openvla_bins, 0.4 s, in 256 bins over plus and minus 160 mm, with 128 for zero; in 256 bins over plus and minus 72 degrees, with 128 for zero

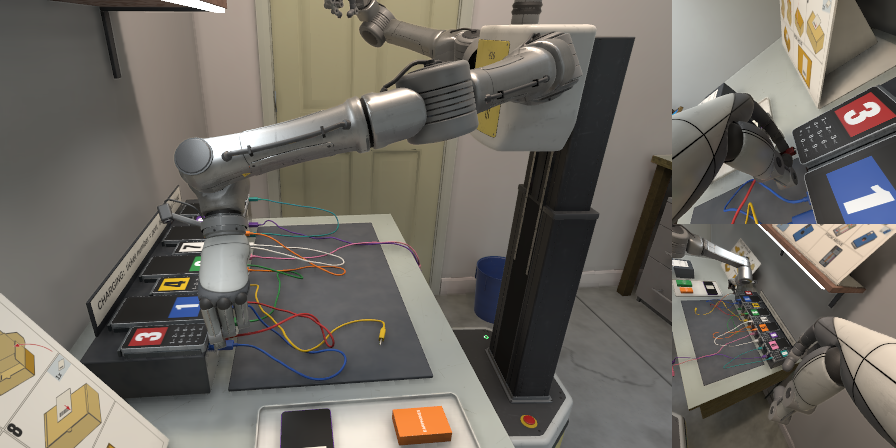R 23 -562 1157, 13 95 30, -71 30 -64, 12, tips 16 31 122, 18 71 124, 7 47 80, -11 44 71. L -164 166 623, 1 91 41, -21 -40 89, 0, tips 18 -41 122, 20 -60 123, 7 -49 68, -11 -47 60. Base. Camera 487, 0 -91 -41

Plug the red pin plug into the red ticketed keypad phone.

128 128 128 128 128 128 29 128 128 128 128 128 128 128 128 128 128 128 128 131 129 128 128 128 128 1 128 128 128 128 128 128 128 128 128 128 128 128 128 128 128
